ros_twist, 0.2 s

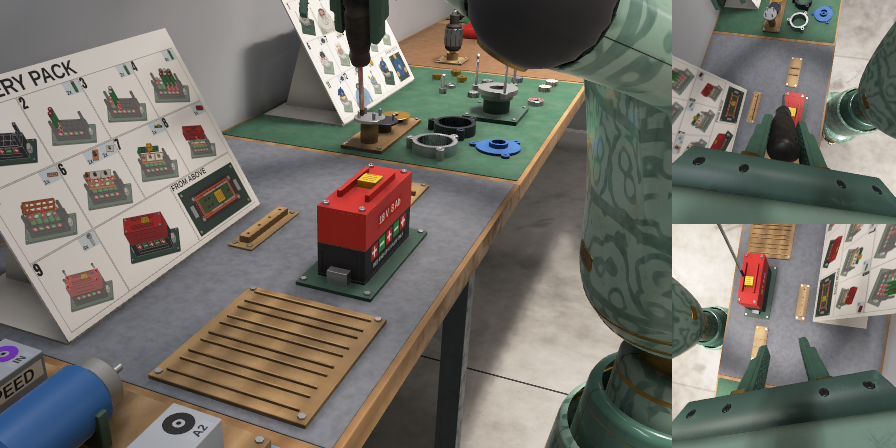R 532 -208 289, 0 42 -91, 100 0 0, 42. L 464 61 313, -1 -55 -84, -91 35 -22, 33. Base. Camera 426 915 467, 7 -90 -42, -100 -7 0

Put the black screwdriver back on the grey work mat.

right_twist: {linear: {x: -0.048, y: 0.145, z: -0.002}, angular: {x: 0.00, y: 0.00, z: 0.00}}
right_gripper: {position: 0.042}
left_twist: {linear: {x: 0.009, y: -0.029, z: -0.033}, angular: {x: -0.60, y: 1.13, z: 1.46}}
left_gripper: {position: 0.023}
cmd_vel: {linear: {x: 0.000, y: 0.000}, angular: {z: 0.00}}
